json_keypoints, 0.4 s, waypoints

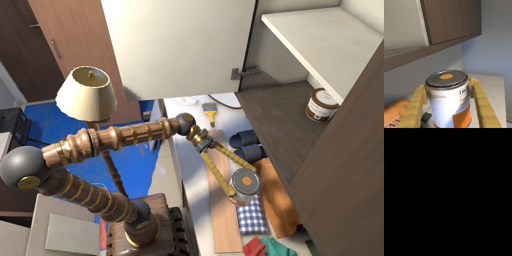R 471 -173 504, 51 -82 -25, -85 -53 -1, 104. Camera 177 -566 1325, 16 64 -75, 97 -23 1
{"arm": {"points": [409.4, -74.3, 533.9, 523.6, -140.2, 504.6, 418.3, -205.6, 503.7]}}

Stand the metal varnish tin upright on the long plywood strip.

{"arm": {"points": [446.0, -65.8, 380.7, 525.4, -165.6, 350.6, 423.2, -191.2, 350.1]}}
